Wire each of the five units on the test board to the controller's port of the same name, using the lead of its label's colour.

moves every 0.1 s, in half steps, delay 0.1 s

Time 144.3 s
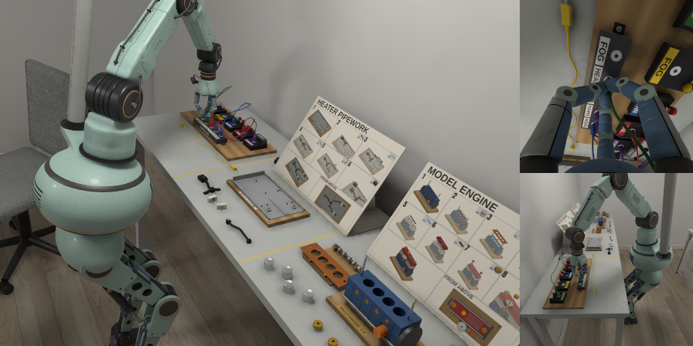C529 R463687694500600500597500525003t500491645i510504646m491503645e442567632

Rt500496501m494506503
hold
Rt500496500i504502500m492506502
R500490500t500495500i504502500m490507502
R500476500m494503500
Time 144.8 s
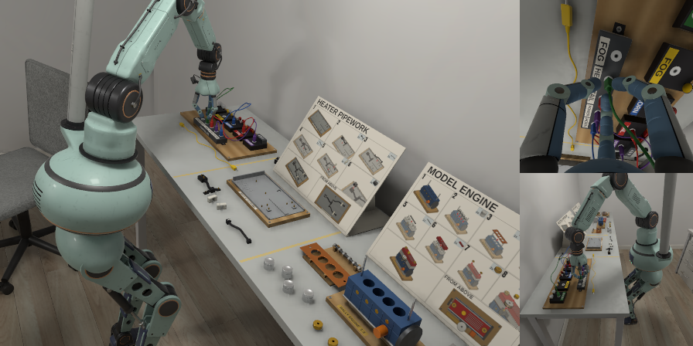C529 R464686694500600500597500525024t500481647i516509646m482511647e442567631

R500458500t500498500m499500499
R500444500m502498499
R500456500
hold
hold
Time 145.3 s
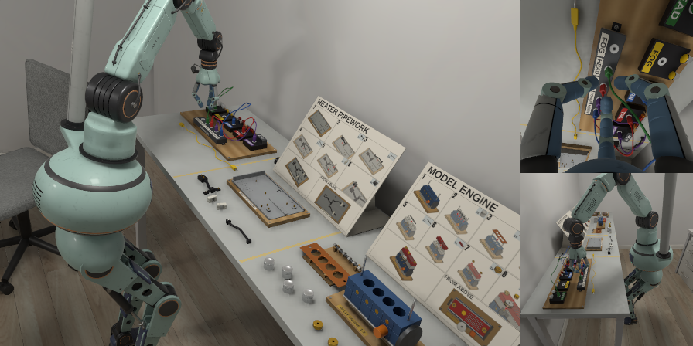C529 R464676694500600501597500525026t500479647i518510646m481511646e440562627

hold
R497476498505512503500
R493454496511524504500
R495458493515534506500
R496474495517542510500
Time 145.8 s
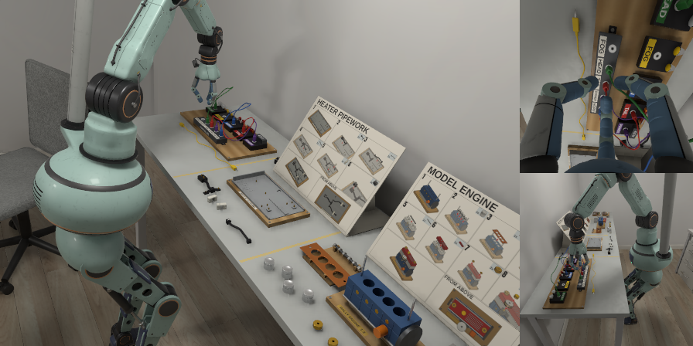C529 R463669693498600508600502509026t500479647i518510646m482511646e439557621

R497480498520546514500
R496480495522546515500
R492480493519546515500
R487482490517544519500
R483492490518544522500
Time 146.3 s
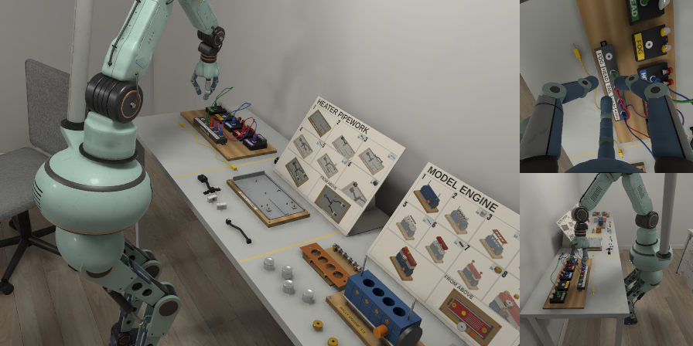C529 R460663693491595529593518468026t500479647i518510646m482511646e438551612

R479504488517542523500
R479514488517542523500
R479520488517542526500
R479524488516540528500
R479528488516540529500
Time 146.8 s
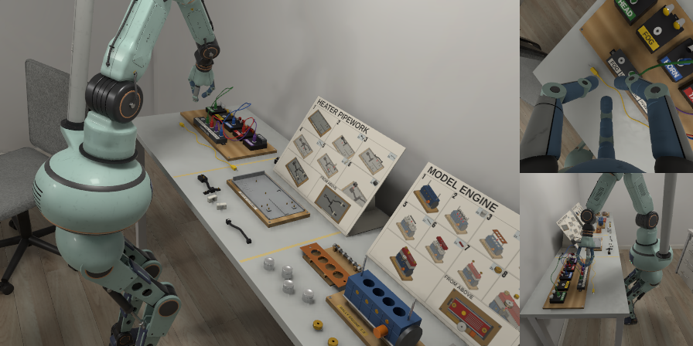C529 R454667690485586548566545440026t500479647i518510646m482511646e438548607

R479532488514538533500
R476536489514538533500
R467546488514536533500
R460558489512532532500
R463562500510520519500
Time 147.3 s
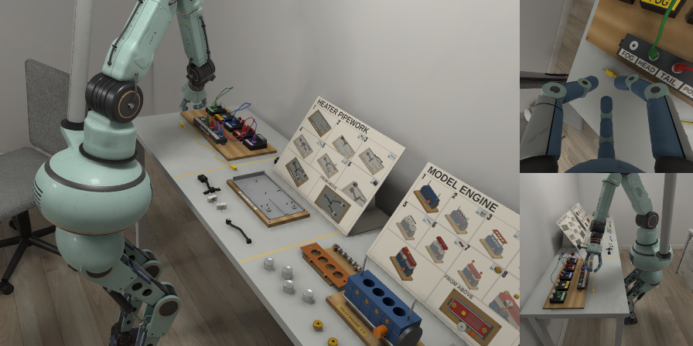C529 R446679686479574564526567431026t500479647i518510646m482511646e443554613

R469556510503508506500
R481532510
R494510503
hold
hold
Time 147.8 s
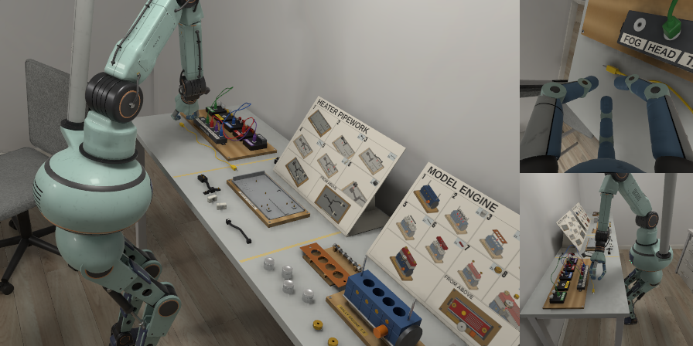C529 R442687688479572566522569431026t500479647i518510646m482511646e445559620

R494516527
R490534550
R490544550
R490544538
R494536522
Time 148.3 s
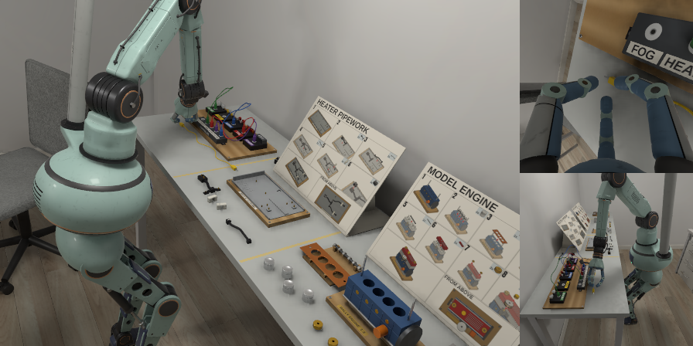C529 R439696698479573565522569431026t500479647i518510646m482511646e446567629

R497528510t500505500i496498500m504498500
R499516502
R500508500t500505500i496498500m508495500
R501504498t500505500i496498500m504497500
Rt500505500i496498500m504497500
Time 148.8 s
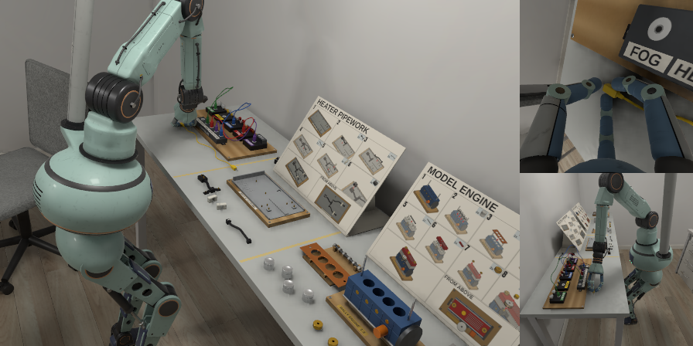C529 R439700699479572566522569431014t500485647i514508647m487507647e447571632

R500502500t500502499i497498498m503499498
Rt500504497i492496495m509496495
Rt500508495i487493492m514493491
Rt500512493i482491489m519491488
Ri482492489
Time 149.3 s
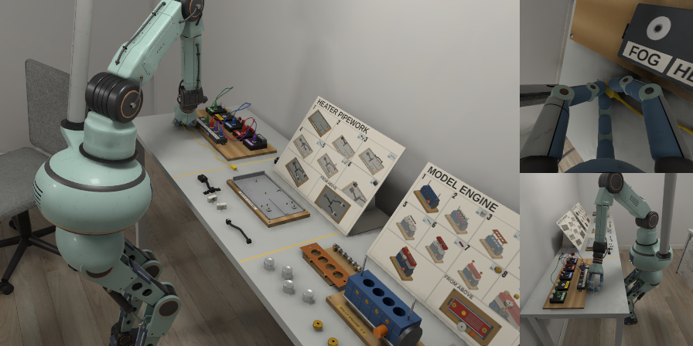C529 R439700699479573566522569431004t500494643i512504645m489503645e447571633

R500498500t500506496
R500488500t500505497i482493489m519494488
R500478500
R500464500
R501456498
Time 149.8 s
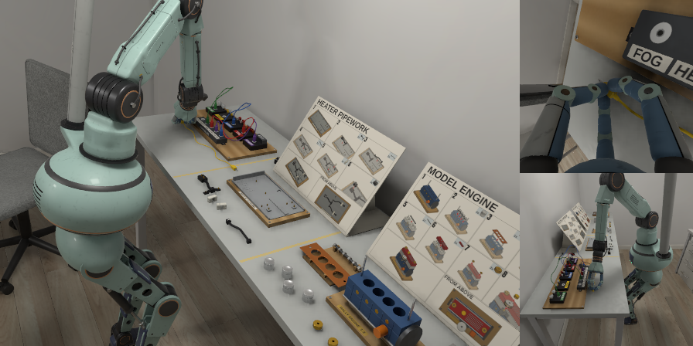C529 R439695699479573566522569431003t500495642i511504644m489503645e445568630

R500470500t500504498i482494489
R500490500m520495488
hold
R500500500i481494489
R497494498500498500500
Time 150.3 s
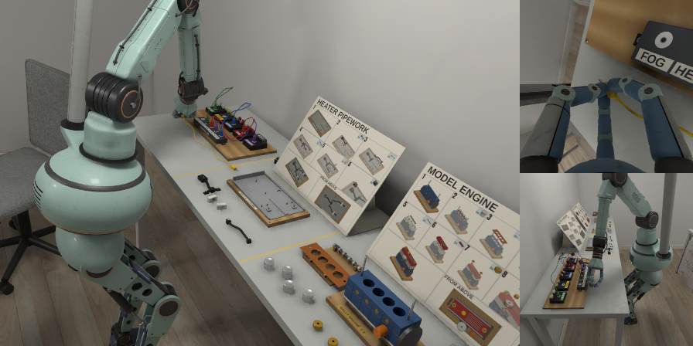C529 R439691699479573566522569431003t500494642i511504644m489503645e444565627

R480462486495486504500
R463428472493474508500
R458412465491470504500
R456410464489470499500i481495489m521496488
R457408466488472493500
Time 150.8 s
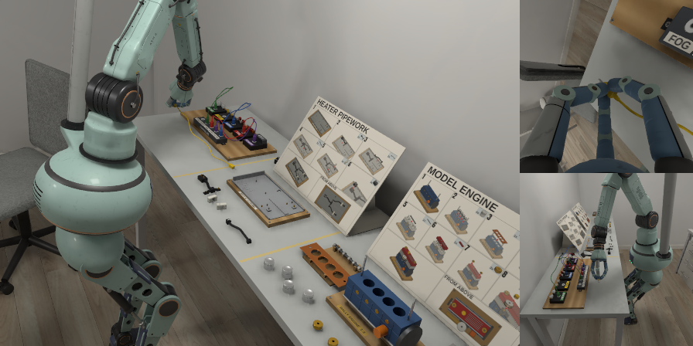C529 R430673692465576555535565433003t500495642i511504644m489503645e437552613

R461408467486472488500
R466404467484474479500
R470402467484476475500i480495489
R472402468482478471500t500503499
R482402476479480468500
